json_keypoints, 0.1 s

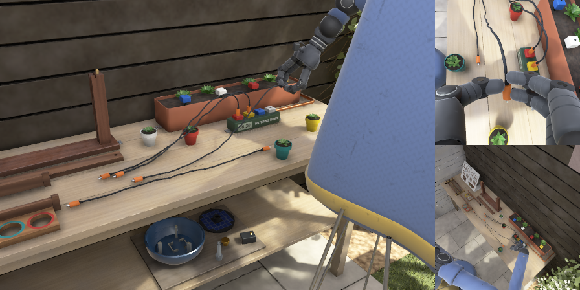R 658 -562 187, 34 45 -83, 88 -46 11, 4, tips 0 -16 158, 15 7 161, -15 15 160. Base. Camera -82 630 687, 59 -66 -47, -74 -67 2
{"arm": {"points": [617.3, -615.3, 286.1, 647.6, -556.1, 185.5, 668.9, -567.4, 188.2], "thumb": [0.0, -15.9, 157.6], "index": [15.2, 6.9, 160.6], "middle": [-15.2, 14.9, 160.4]}, "base": [0.0, 0.0, 0.000]}

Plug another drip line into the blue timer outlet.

{"arm": {"points": [638.0, -644.5, 272.6, 687.7, -563.6, 198.6, 704.4, -574.4, 200.6], "thumb": [0.0, 2.5, 146.6], "index": [15.2, -10.0, 149.7], "middle": [-15.2, -2.1, 151.1]}, "base": [0.0, -0.1, 0.000]}
